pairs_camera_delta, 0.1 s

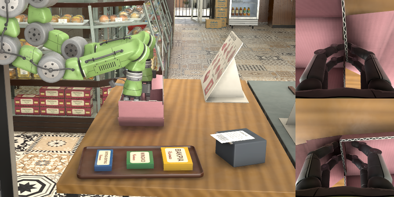R -66 72 1759, -10 96 27, 7 -26 96, 32, tips 18 -23 146, 18 25 147, -18 8 144, -18 -7 143. L -14 12 1992, 0 97 26, 7 -26 96, 0, tips 19 10 147, 18 -4 140, -18 -7 139, -18 6 140. Base. Camera 571, 0 -96 -27

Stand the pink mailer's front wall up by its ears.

R: position x=-1 y=-1 z=+0 rotation rx=+0.0 ry=+0.0 rz=-0.1 grip=+2 thumb thumb_x=+0 thumb_y=-1 thumb_z=+0 index index_x=+0 index_y=+1 index_z=+0 middle middle_x=+0 middle_y=+1 middle_z=+0 ring ring_x=+0 ring_y=-2 ring_z=+0 | L: position x=+0 y=+7 z=+2 rotation rx=-0.1 ry=-0.1 rz=+0.4 thumb thumb_x=+0 thumb_y=-7 thumb_z=-2 index index_x=+0 index_y=+16 index_z=-10 middle middle_x=+0 middle_y=+16 middle_z=-8 ring ring_x=+0 ring_y=-16 ring_z=-8 | base forward=+0 left=+0 turn_left=+0.0
